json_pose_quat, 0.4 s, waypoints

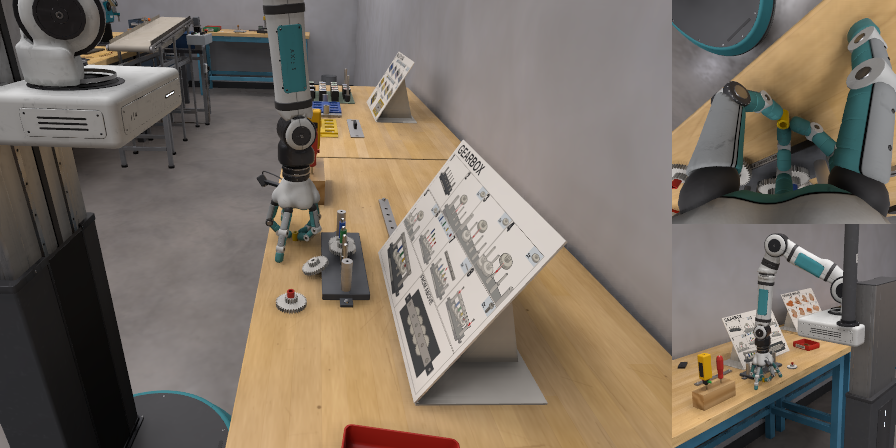R 411 151 866, -1 0 -100, 100 4 -1, 15, tips 0 -16 132, 96 -32 141, 9 12 132, -8 12 132, -97 -32 141. Base. Camera 481 -791 1372, 2 90 -44, 100 -1 3
{"arm": {"position": [0.411, 0.151, 0.866], "rotation": [0.004, -0.694, -0.720, 0.003], "gripper": 0.015, "thumb": [0.000, -0.016, 0.132], "index": [0.096, -0.032, 0.141], "middle": [0.009, 0.012, 0.132], "ring": [-0.008, 0.012, 0.132], "little": [-0.097, -0.032, 0.141]}, "base": [0.000, 0.000, 0.000]}

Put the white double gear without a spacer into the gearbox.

{"arm": {"position": [0.411, 0.151, 0.871], "rotation": [0.002, -0.692, -0.722, 0.002], "gripper": 0.031, "thumb": [0.000, -0.024, 0.133], "index": [0.110, -0.035, 0.131], "middle": [0.014, 0.019, 0.132], "ring": [-0.013, 0.019, 0.132], "little": [-0.108, -0.035, 0.133]}}
